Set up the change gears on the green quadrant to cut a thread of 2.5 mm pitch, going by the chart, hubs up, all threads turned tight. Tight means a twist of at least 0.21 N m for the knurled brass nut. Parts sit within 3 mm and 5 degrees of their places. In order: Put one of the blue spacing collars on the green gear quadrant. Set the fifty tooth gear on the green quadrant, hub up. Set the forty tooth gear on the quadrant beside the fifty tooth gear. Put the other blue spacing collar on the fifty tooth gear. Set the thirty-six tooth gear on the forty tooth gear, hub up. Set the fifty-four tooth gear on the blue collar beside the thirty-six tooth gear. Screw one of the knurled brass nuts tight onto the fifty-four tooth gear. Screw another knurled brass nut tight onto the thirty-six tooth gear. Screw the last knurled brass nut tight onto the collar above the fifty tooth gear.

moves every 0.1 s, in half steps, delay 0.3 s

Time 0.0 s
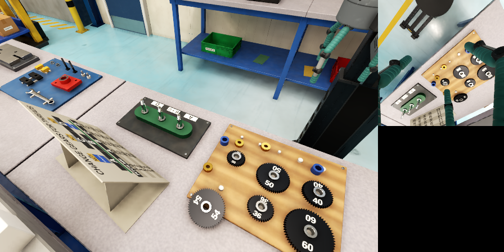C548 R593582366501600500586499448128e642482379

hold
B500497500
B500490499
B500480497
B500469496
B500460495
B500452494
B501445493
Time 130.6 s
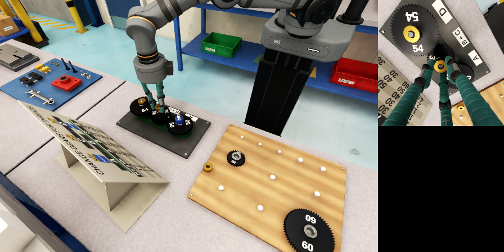C548 R462625388500600500549500587030e517534398

R501506498500544500500e507516498
R501506498497588500500
R501506498497604500500
R501506498498606499500
R501506498498606499500e506520500
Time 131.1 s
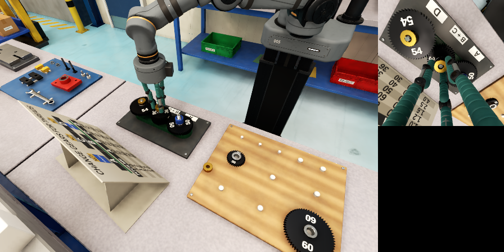C548 R462625388500600500567500575030e517535398

R501506498498606499500
R501506498498606499500
R501506498498608499500e503520500
R501506498498606499500
R501506498497606500500
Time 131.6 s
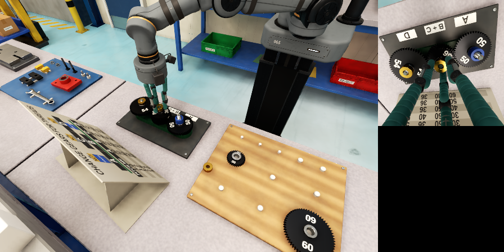C548 R462626388500600500599500486030e519540398

R501506498497608500500
R501506498498608499500
R501506498498606499500e503530500
R501506498499606502500
R501506498499606502500
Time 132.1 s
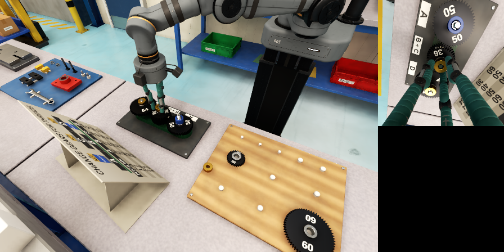C548 R462626388500600500543500410030e519543398

R501506498498606499500
R503506500498608499500e500524500
R503506500497606500500
R503506500499606502500
R503506500500606500500e498510499
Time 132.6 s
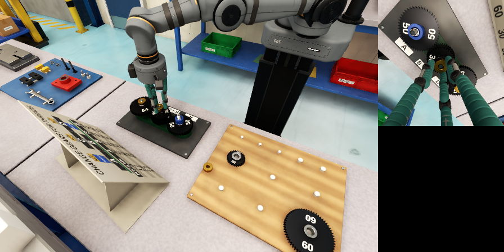C548 R462626388500600500440500420030e520550398

R503506500498606499500
R503506500498606499500
R503506500498606499500
R503504500498606499500
R503504500498608499500
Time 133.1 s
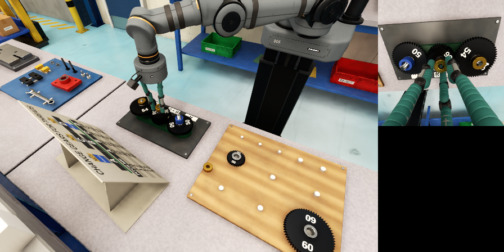C548 R462626388499600500400499496030e520553398

R503504500498608499500
R503504500498606499500
R503504500498598499500
R503504500498564499500
R503504500500524500500
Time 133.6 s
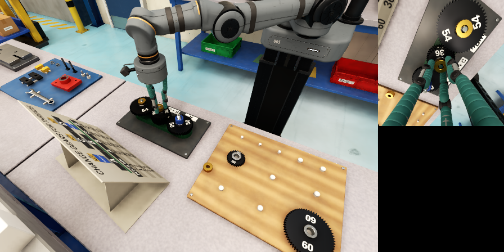C548 R462626388500600500442500581030e520557398

hold
Re502456501
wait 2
R500504500500498500510
R500504500500490500507
R498504499500454500500
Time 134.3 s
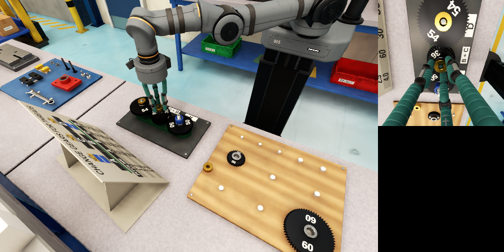C548 R462626388500600500476500597030e520559398

R498502499500418500500
R500500500500400500500
R499498502500396500500
R499498502500398500500
R500498500502398501500
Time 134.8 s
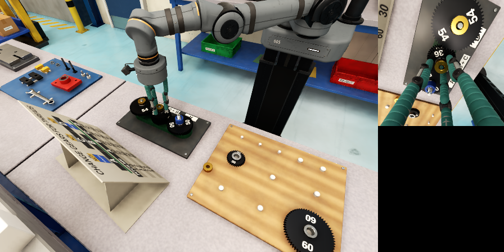C548 R462627387500600500438500578037e520557398

R500500500502398501500
R500500500500398500500
R500500500500396500500e495456503
R500500500500396500500
R500498500500398500500
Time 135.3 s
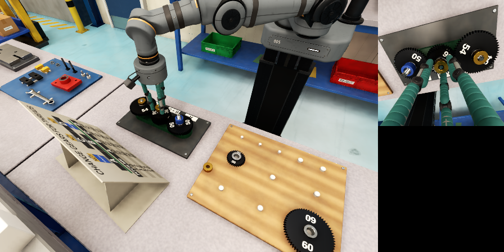C548 R462626387500600500400500493037e520551398

R500498500500398500500
R498498499500398500500
R500500500502398501500e498486499
R500500500500396500500
R501500498500396500500
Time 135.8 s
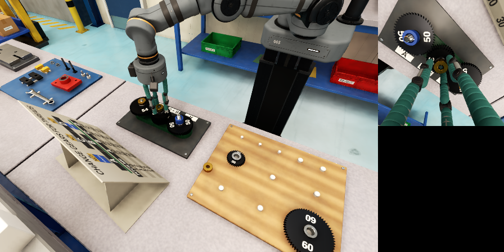C548 R462626387500600500449500414037e519542398

R499500502500398500500e497488503
R499500502500398500500
R500498500501398498500
R498498499502398501500
R500500500502396501500
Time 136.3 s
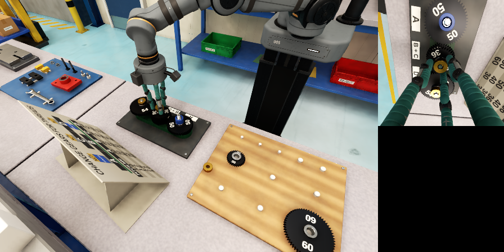C548 R462627388500600500542500409037e518538398

R500500500500398500500e499492502
R500500500501398498500
R500500500501396498500
R500500500500396500500
R500500500500404500487
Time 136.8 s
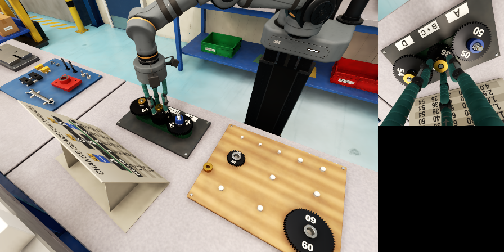C548 R462626387500600500599500483037e517534398

R500500500500440500500
R500500500500484500500
R497498500500540500500e506510500
R497498497500588500500
R498498499499610502500
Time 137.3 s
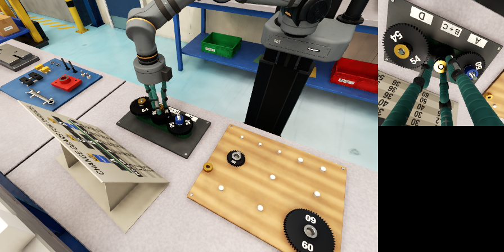C548 R462626388501600500583500555031e515531399

R498498499499614502491
R498498499499614502500
R498498499499612502500e507520498
R498498499500610500500
R498498499499610502500
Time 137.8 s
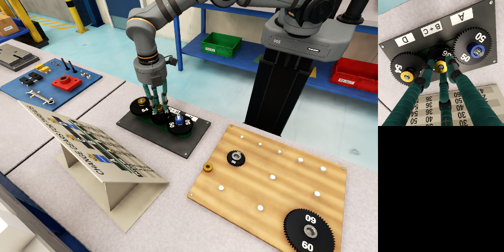C548 R462626388500600500597500475031e516534398

R498498499499610502500
R498498499499612502500e504520498
R498498499499612502500
R498498499499612502500
R498498499499612502500
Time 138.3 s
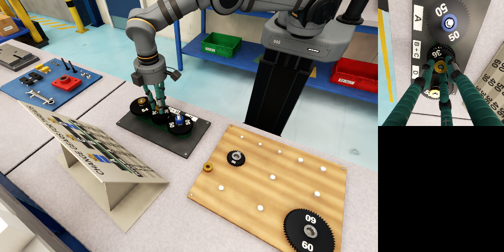C548 R462626388501600500528500404030e518538398

R498498499499610502500e506522500
R498498499499610502500
R498498499499612502500
R498498499499612502500
R498498499499610502500
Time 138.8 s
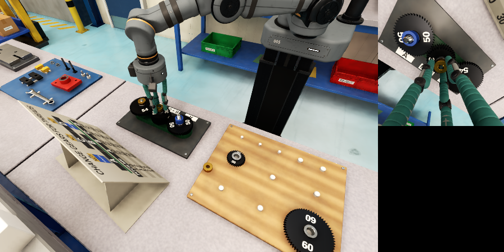C548 R462627388501600500431501428030e519543398

R498498499499610502500e506524500
R498498499499612502500
R498498499499612502500
R498498499499610502500
R498500499500610500500
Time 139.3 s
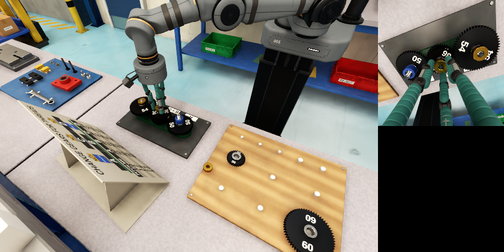C548 R462627388501600500406501534030e519549398

R498500499500612500500
R498498499500612500500e502508501
R500498500500602500500
R500498500500564500500
hold
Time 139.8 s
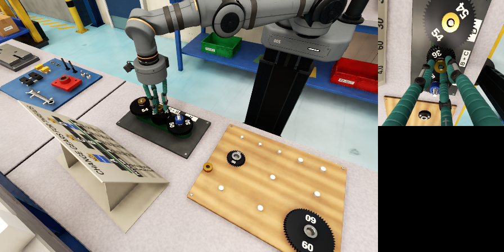C548 R462627388500600500472500596030e520553398

hold
hold
R500498500500498500510
R500498500500490500507
R500500500500452500500
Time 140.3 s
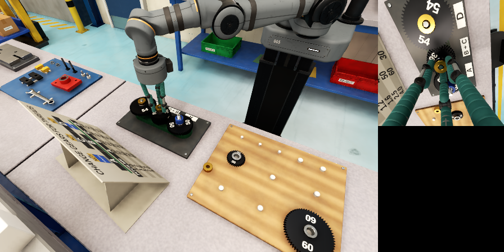C548 R462627388500600500510500599030e520554398

R500502500500412500500
R500500500502392501500
R500500500502390501500
R501500498500390500500
R500500500500390500500
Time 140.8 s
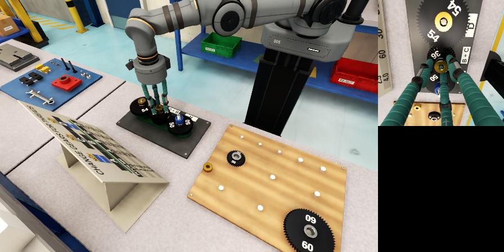C548 R462626388500600500466500594037e520552398

R500500500500390500500e502486501
R500500500500390500500
R500498500500390500500
R500498500500390500500
R499500502500390500500
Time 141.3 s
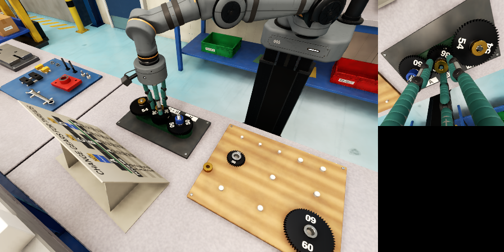C548 R462627387500600500402500519037e520547398

R500500500502390501500e498488499
R500500500502390501500
R500500500500390500500
R499500502500390500500
R498500499501390498500
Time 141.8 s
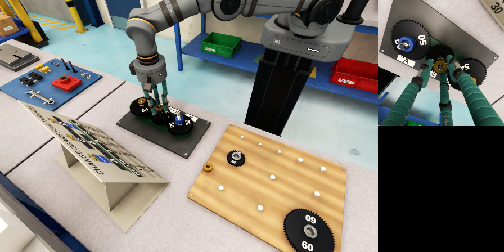C548 R462627387500600500434500425037e519542398

R500500500501390498500
R500500500500390500500e496492502
R500500500500392500500
R501498498500390500500
R500500500500390500500
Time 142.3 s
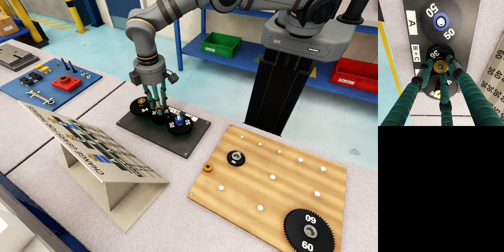C548 R462627388500600500531500405037e517537398

R499500502502390501500
R500500500500390500500
R501498498500398500487e496490502
R500500500501434498500
R500500500500482500500
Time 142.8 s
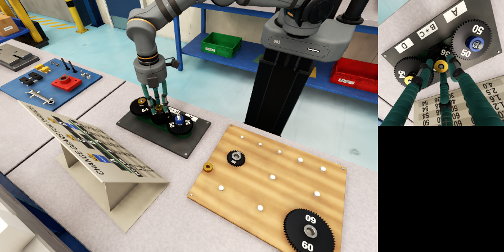C548 R462627387500600500598500478037e516533398

R498500499500540500500
R498500499500588500500
R497500497500610500500
R498500499499614502492e507518498
R498500499499614502500
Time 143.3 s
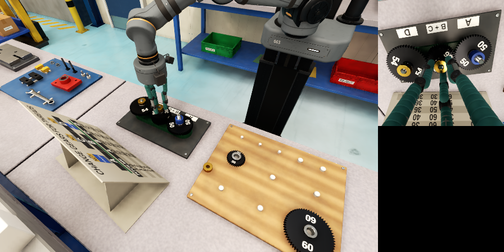C548 R462627388501600500599499486030e515532399

R498500499499612502500
R498500499499612502500
R498500499499612502500e507522498
R498500499499612502500
R498500499499610502500
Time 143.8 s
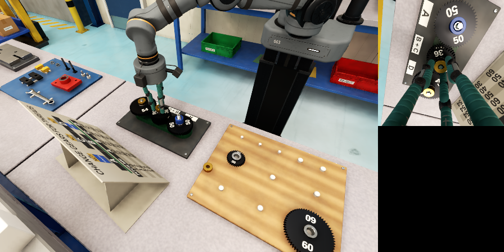C548 R462627388500600500547500412030e517535398

R498500499499610502500
R498500499499610502500
R498500499499612502500
R498500499499612502500
R498500499499610502500e504526498
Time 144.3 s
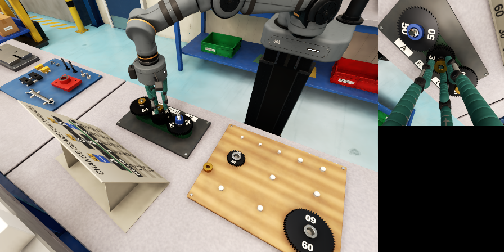C548 R462627388500600500447500415030e518540398

R498500499499612502500
R498500499499612502500
R498500499499610502500
R498500499500610500500e501522498
R498500499499612502500
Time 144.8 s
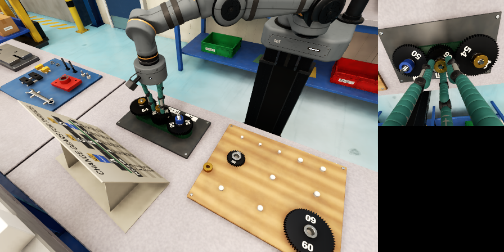C548 R462627388500600500400500504030e519545398

R498500499499610502500
R498500499499610502500
R498500499499612502500
R498500499499604502500
R498500499498564499500e500516500
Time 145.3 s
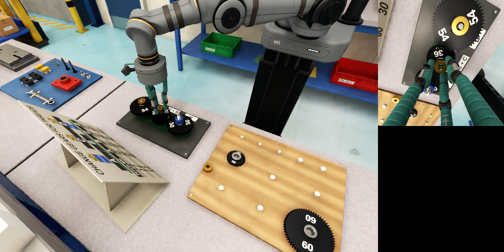C548 R462627388500600500452500588030e520550398

R498500499498522499500
R498500499499504502500
hold
hold
R498500499500498500510
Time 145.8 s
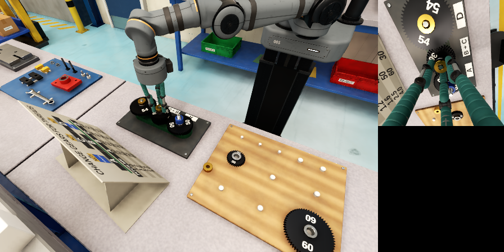C548 R462627388500600500511500599030e520554398

R498500499500488500507
R500500500500450500500
R502500501500410500500
R502500501500394500500
R500500500500390500500
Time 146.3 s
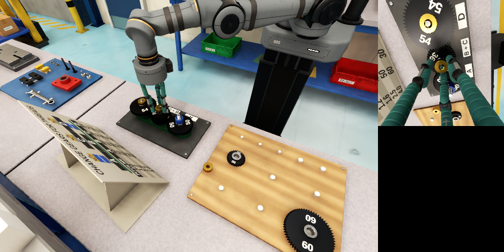C548 R462627387500600500503500600037e520554398

R498500499500390500500e497484500
R498500499500390500500
R500500500502390501500
R500500500502390501500
R500498500500390500500
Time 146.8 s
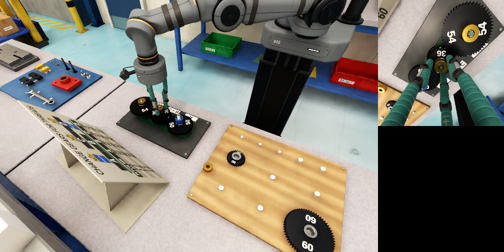C548 R462627387500600500418500557037e519549398

R499498502500390500500e500486503
R500500500500390500500
R501500498500390500500
R500500500500390500500
R499500502500390500500
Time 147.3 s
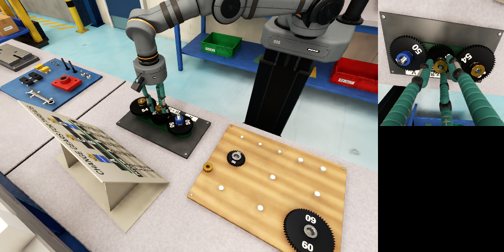C548 R462627388500600500409500458037e519544398

R500500500501390498500e493488499
R500500500502390501500
R500500500500390500500
R500500500500390500500
R498500499500390500500
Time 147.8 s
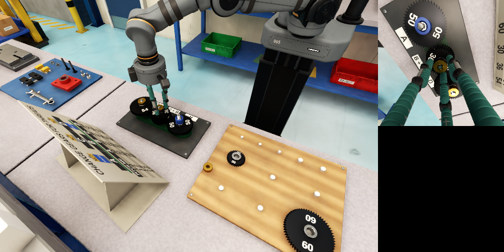C548 R462627387500600500490500401037e518539398

R500500500501390498500e494490500
R500498500503390500500
R500498500500390500500
R500500500500390500500
R499500502500396500487e497490503
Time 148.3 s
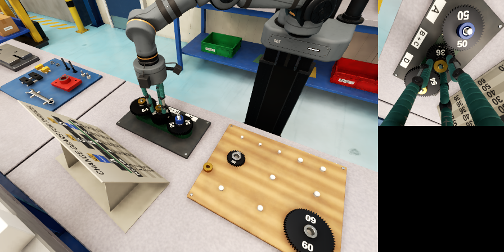C548 R462627387500600500580500440037e516535398

R500500500500434500500
R502500501500482500500
R499500502500542500500
R497500500500588500500
R498500499500608500500
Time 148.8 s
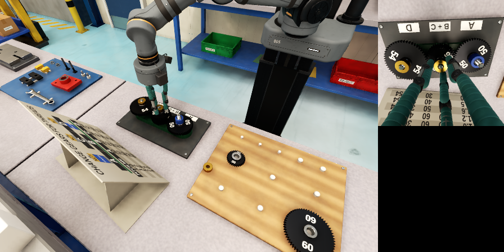C548 R462627387500600500598500517033e515532399

R498500499500612500490
R498500499499612502500e510522498
R498500499499612502500
R498500499499612502500
R498500499499610502500
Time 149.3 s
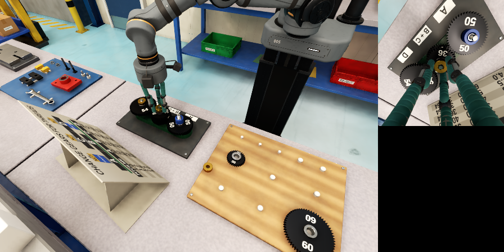C548 R462627388501600500578499438031e516534398

R498500499499610502500
R498500499499610502500
R498500499499612502500e504524498
R498500499499610502500
R498500499499612502500
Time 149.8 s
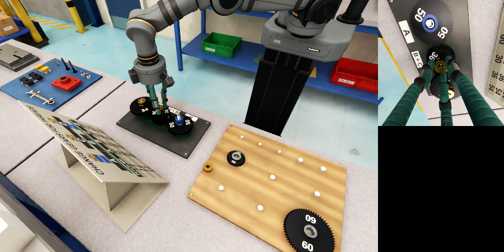C548 R462627388500600500486500401030e518538398

R498500499499612502500
R498500499499612502500
R498500499499610502500e506520500
R498500499500610500500
R498500499499610502500
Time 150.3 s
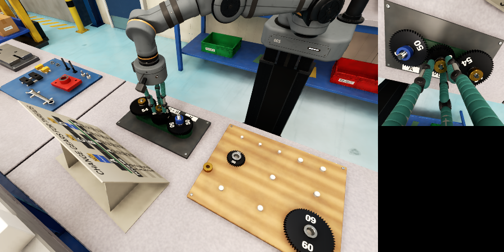C548 R462627388500600500407500463030e519543398

R498500499499610502500
R498500499499612502500
R498500499500612500500
R498500499499610502500
R498500499499610502500
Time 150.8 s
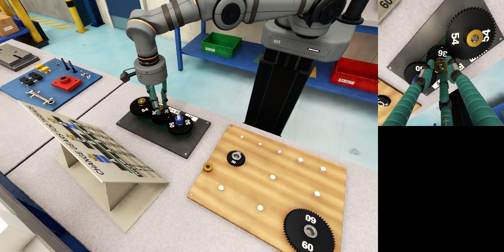C548 R462627388500600500421500561030e520548398

R498500499499604502500
R498500499500566500500
Re502518501
hold
hold
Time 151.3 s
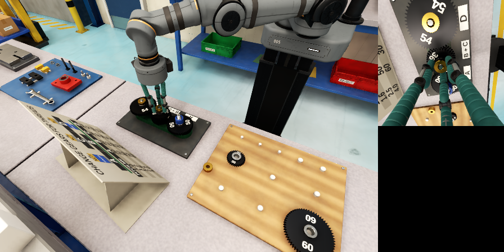C548 R462627388500600500507500600030e520552398

R498500499499498502510
R498500499499488502506e500504500
R498500499500452500500
R500500500501414498500
R502500501500396500500
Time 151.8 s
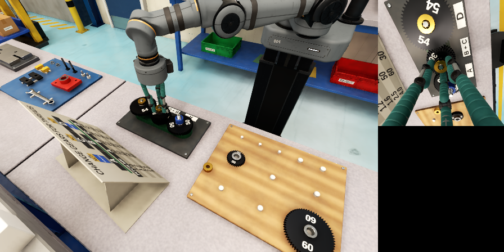C548 R462627388500600500510500600033e520553398

R502500501500392500500
R500500500500392500500e502484501
R498500499500392500500
R498500499500392500500
R500500500502392501500
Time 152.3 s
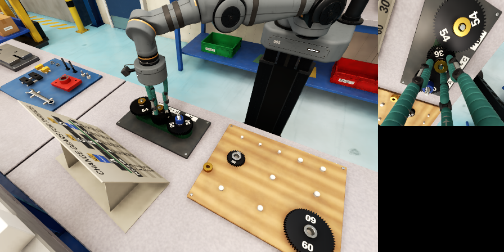C548 R462627388500600500425500567036e520549398

R502500501502394501500e498490499
R500498500500392500500
R500500500500394500500
R500500500500394500500
R500500500500392500500
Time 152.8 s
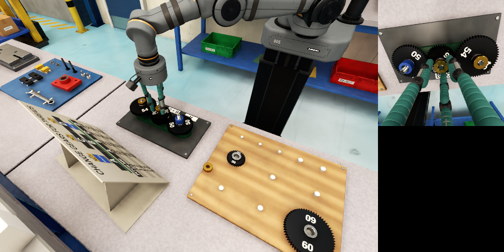C548 R462627387500600500402500482036e519545398

R500500500500392500500
R500500500500392500500e496486502
R500500500503394500500
R499498502502394501500
R500500500500392500500
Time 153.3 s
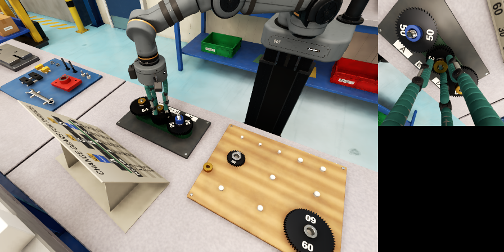C548 R462627387500600500463500407036e518540398

R500500500501392498500e494490500
R500500500501394498500
R501500498500394500500
R499500502500394500500
R500498500500392500500
